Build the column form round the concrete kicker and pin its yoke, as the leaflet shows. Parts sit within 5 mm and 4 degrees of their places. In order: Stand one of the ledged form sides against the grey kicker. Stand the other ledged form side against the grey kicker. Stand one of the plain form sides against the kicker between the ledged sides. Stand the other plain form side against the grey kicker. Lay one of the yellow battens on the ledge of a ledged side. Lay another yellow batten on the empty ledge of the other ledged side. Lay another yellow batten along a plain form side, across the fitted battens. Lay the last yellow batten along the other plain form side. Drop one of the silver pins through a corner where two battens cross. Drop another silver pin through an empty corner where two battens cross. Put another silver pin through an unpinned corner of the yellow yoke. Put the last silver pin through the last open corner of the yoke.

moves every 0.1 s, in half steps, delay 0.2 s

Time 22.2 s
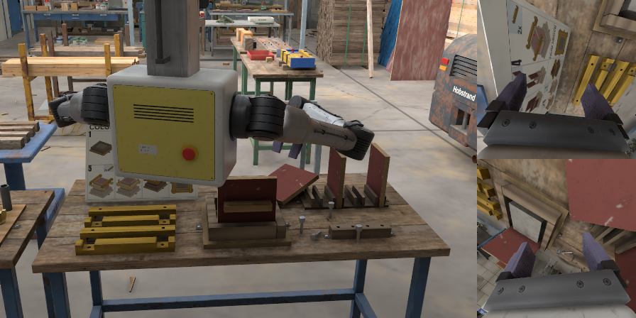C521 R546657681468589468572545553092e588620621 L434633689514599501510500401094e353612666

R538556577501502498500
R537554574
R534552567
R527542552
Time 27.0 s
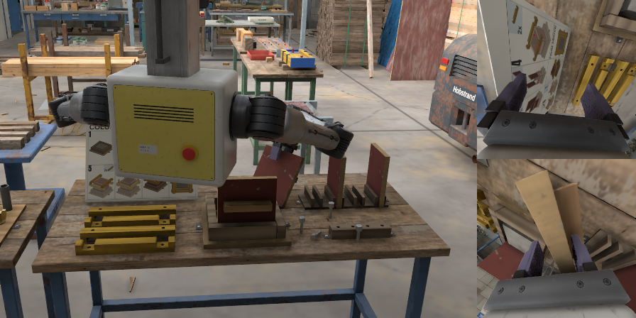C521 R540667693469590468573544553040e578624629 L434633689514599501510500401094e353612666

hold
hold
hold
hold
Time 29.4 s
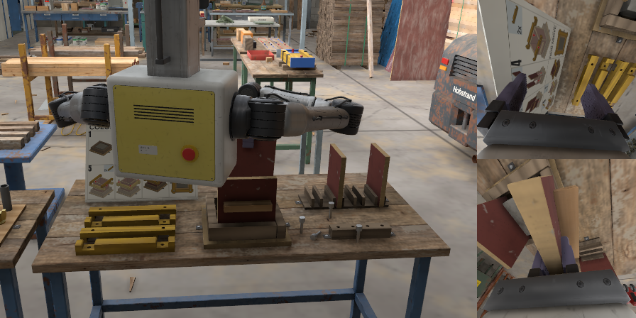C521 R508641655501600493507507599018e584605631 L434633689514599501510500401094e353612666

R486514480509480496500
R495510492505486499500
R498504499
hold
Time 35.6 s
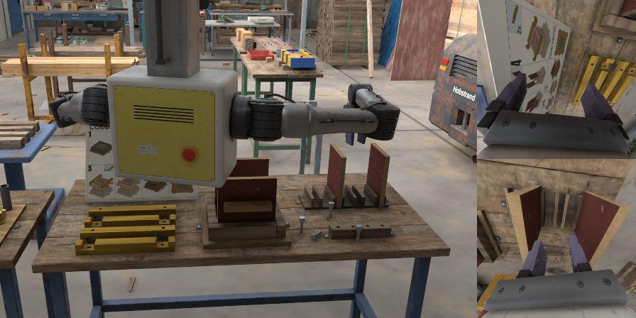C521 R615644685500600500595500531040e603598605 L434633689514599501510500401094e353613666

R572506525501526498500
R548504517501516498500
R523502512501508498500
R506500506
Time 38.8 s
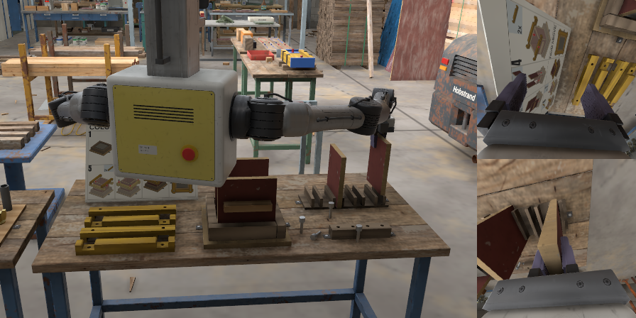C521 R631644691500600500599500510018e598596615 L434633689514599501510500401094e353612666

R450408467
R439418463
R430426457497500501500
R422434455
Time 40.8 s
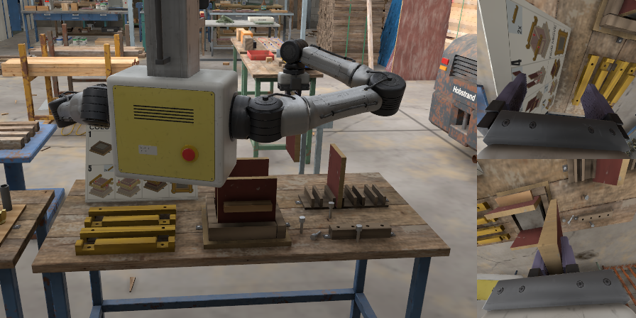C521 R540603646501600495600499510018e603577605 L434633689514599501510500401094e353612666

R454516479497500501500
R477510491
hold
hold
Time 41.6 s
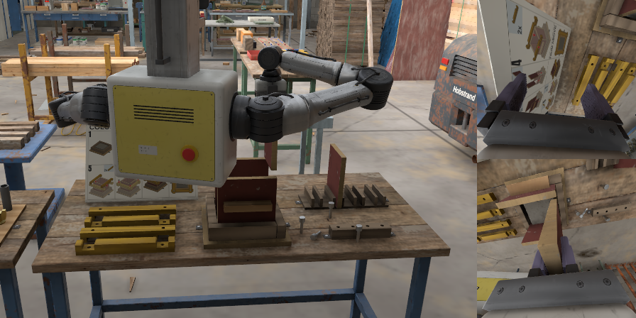C521 R526607640501600493600500510018e599577612 L434633689514599501510500401094e353612666

R500514500
R503514499497500501500
R502512501
R500508504
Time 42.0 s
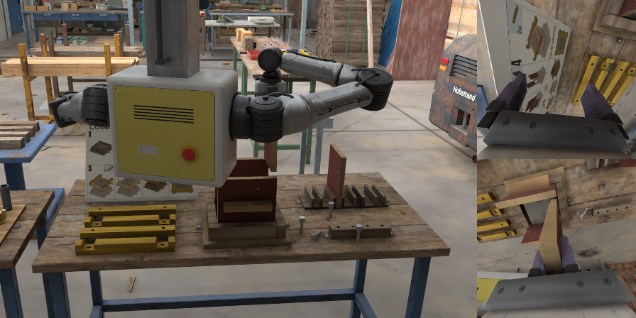C521 R526609640501600493600500510018e600578612 L434633689514599501510500401094e353612666

R499506506
R502506501503500499500
R501508494504500500500
R502510489506500501500
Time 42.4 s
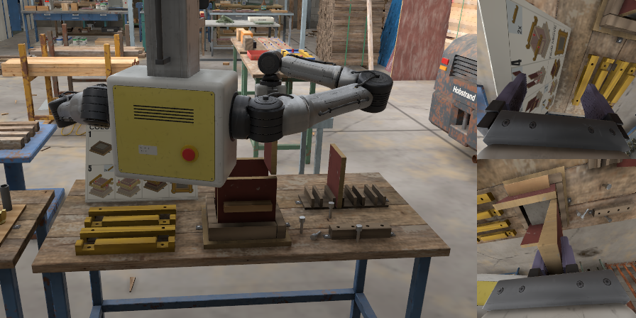C521 R526611641501600492600500510018e600579612 L434633689514599501510500401094e353612666

R501512491506500501500
R500508496
hold
hold
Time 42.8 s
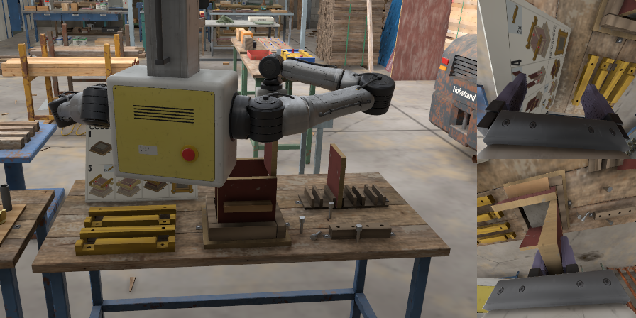C521 R526614639500600497600500510018e601581610 L434633689514599501510500401094e353612666

R500498500
hold
R501510498500500500500
R500530496503500499500
R501554494503500499500e508524491
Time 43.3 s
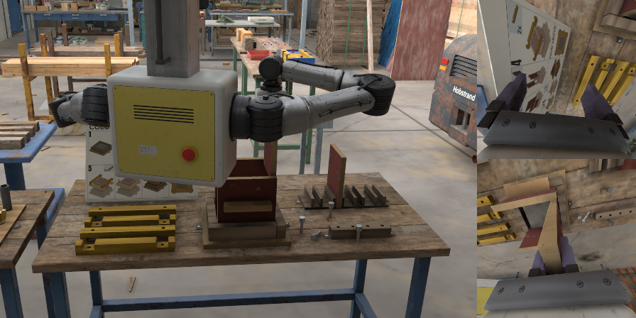C521 R527615639500600497600500510018e601581610 L434633689514599501510500401094e353612666

R500574496503500499500e507534493
R501586498e504542493 Le500498500
R500590500e502546497
R500578500
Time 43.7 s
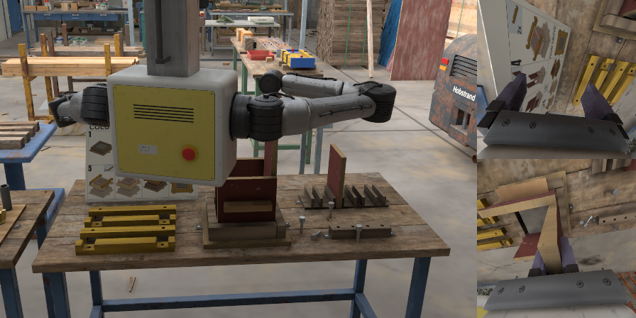C521 R527630638500600500600500510018e602589608 L434633689514599501510500401094e353612666

R500558500
R501540498
R500528500
R500520500
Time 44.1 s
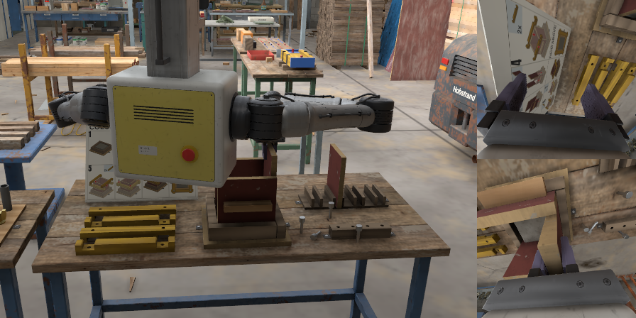C521 R527645638500600500600500510018e602596607 L434633689514599501510500401094e353612667

R500516500
R500512500
hold
hold
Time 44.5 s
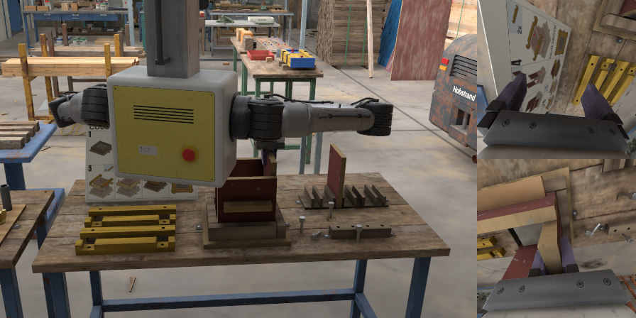C521 R527649638500600500600500510018e602599607 L434633689514599501510500401094e353612667

hold
hold
hold
R502496501
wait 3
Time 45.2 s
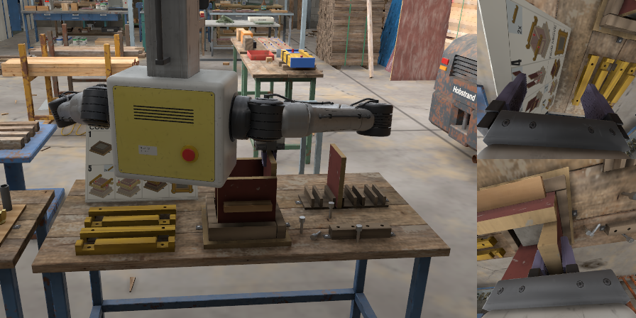C521 R527649638500600500600500510018e602599607 L434633689514599501510500401094e353612667

R501514498
R501532498
R500540500
R502540501
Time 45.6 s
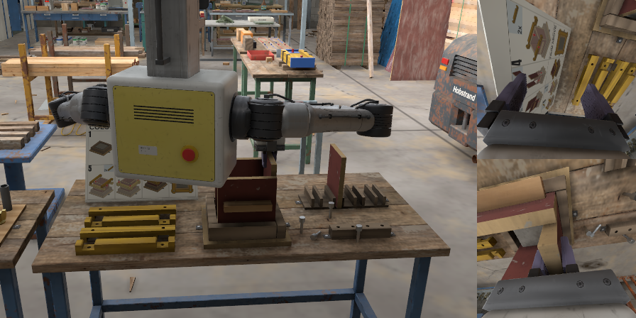C521 R527652638500600500600500510018e602601607 L434633689514599501510500401094e353612667

R502532501
R503520499
R501508498
hold
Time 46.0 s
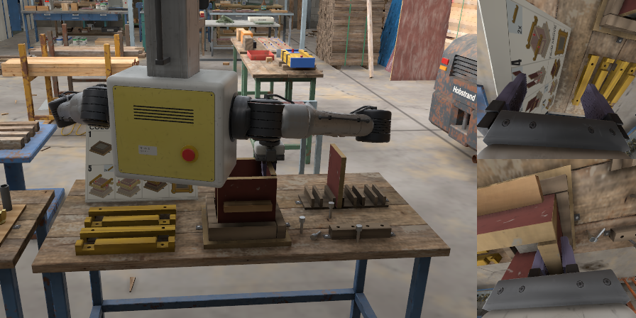C521 R527659638500600500600500510018e602605606 L434633689514599501510500401094e353612667

hold
R500502500500500500522
hold
hold
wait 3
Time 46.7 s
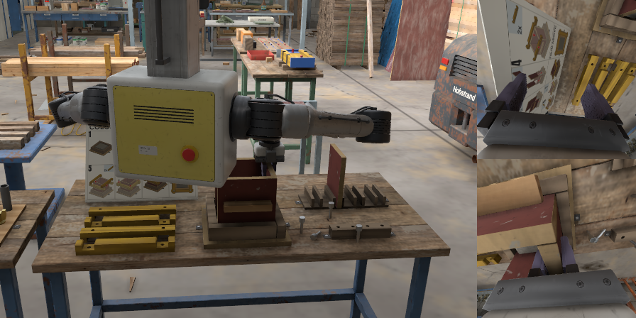C521 R527660638500600500600500510020e602605606 L434633689514599501510500401094e353612667

hold
hold
hold
hold
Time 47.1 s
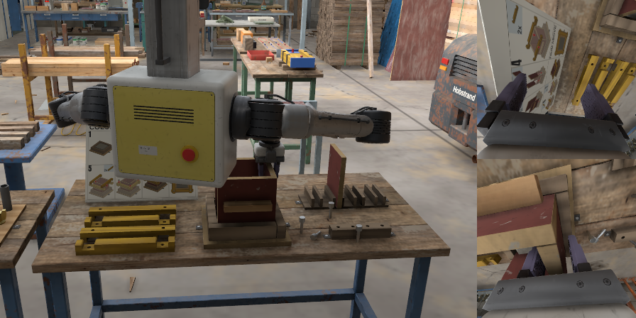C521 R527660638500600500600500510040e602605606 L434633689514599501510500401094e353612667

R500480500
R500456500
R502436501e505458503
R503430502
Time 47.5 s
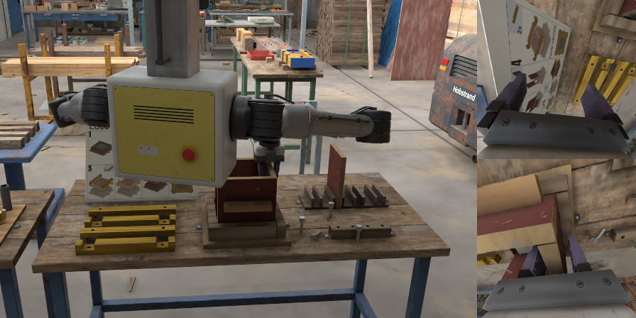C521 R527657638500600500600500510040e602603606 L434633689514599501510500401094e353612667

R516442508
R534464514
R556488527
R572512539
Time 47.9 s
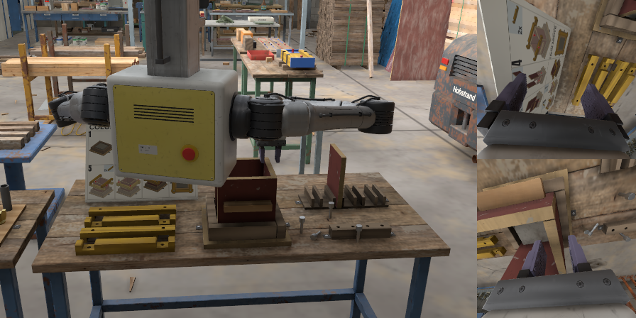C521 R529644639500600500600500510040e604595604 L434633689514599501510500401094e353612666

R570540543
R559564541
R550580537
R544586536501498498500
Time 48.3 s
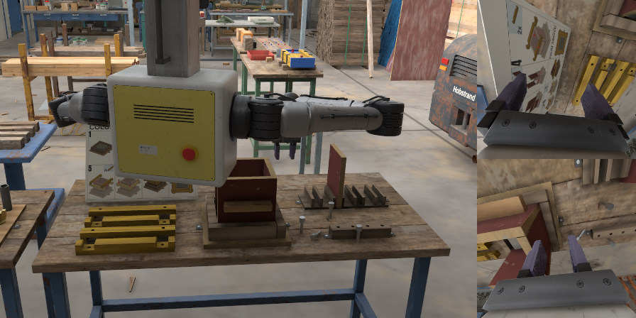C521 R543649647500600500600500510040e607597596 L435633689514599501510500401094e353612666

R541588537
R539590536e493524512
R537586532
R535578531
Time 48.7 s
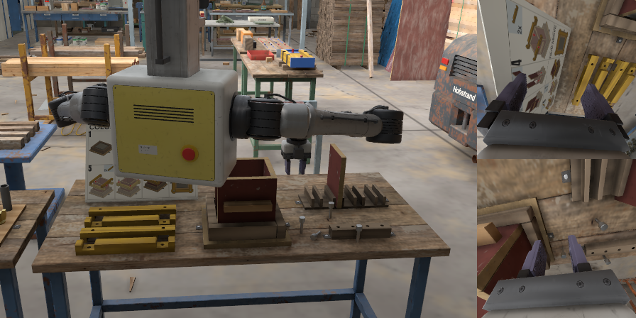C521 R553667655500600500599500511040e606603596 L434633689514599501510500401094e353612666

R528560524
R518542516
R509520508
hold
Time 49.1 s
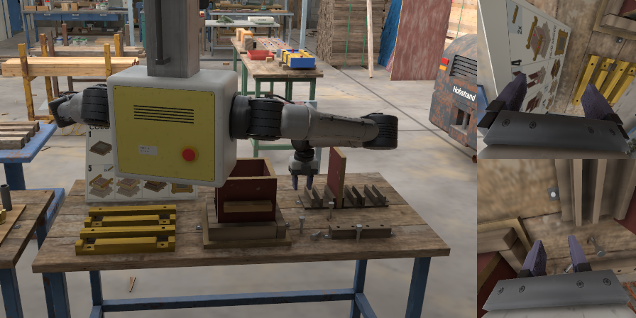C521 R560682661500600500599500511040e604608599 L434633689514599501510500401094e353612667

hold
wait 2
R500498500 L500498500
R500492500e499490502 L500492500e500494500
R500484500e499482502 L500482500e501484498
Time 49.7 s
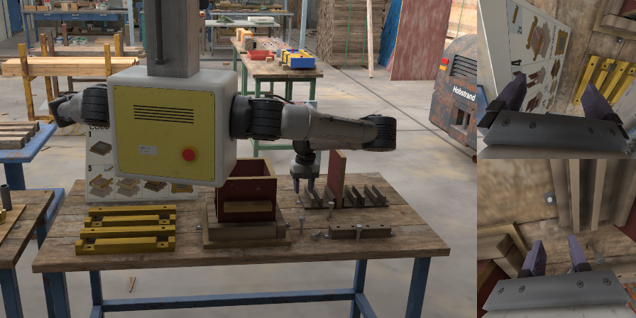C521 R561684662500600500599500511040e604608599 L434633689514599501510500401094e353612667

R499474502e499474502 L500474500e500474500
R500468500e500468500 L500468500e500468500
R500460500e500462500 L500460500e500462500
R500452500e501456498 L500452500e502456501
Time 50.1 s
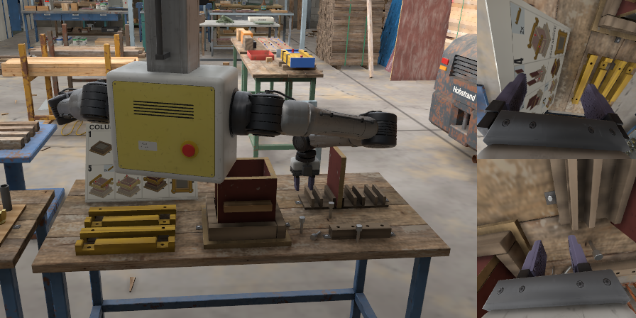C521 R561679662500600500599500511040e604603599 L434629689514599501510500401094e353607667

R500450500e501456498 L500450500e501454503
R500458500e500460500 L500458500e502458501
R500460500e500460500 L500460500e500460500
R500460500e500460500 L500458500e500460500
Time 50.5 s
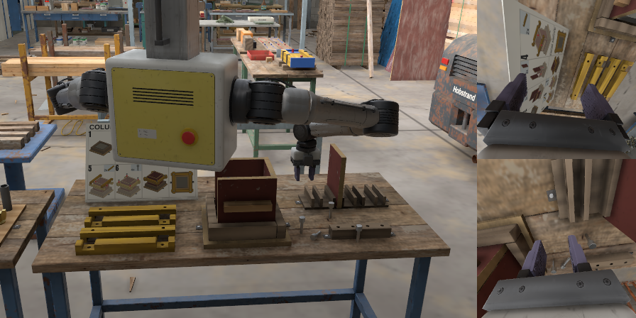C521 R561669662500600500599500511040e604593599 L434618689514599501510500401094e354598667

R500462500e500460500 L499460502e500460500
R500462500e500460500 L500462500e500460500
R500460500e500460500 L500462500e500460500
R500458500e500460500 L500458500e500460500
